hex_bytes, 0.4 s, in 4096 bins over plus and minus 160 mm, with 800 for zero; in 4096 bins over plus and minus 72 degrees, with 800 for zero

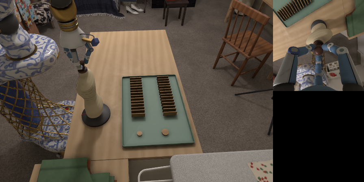R -216 449 538, 1 100 1, -80 1 -61, 23, tips 0 -19 146, 16 10 145, -18 10 146. Base. Camera 803, 0 75 66, 100 0 0

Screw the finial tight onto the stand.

7FD812800805808D33F13800800800800800800800800800800800800
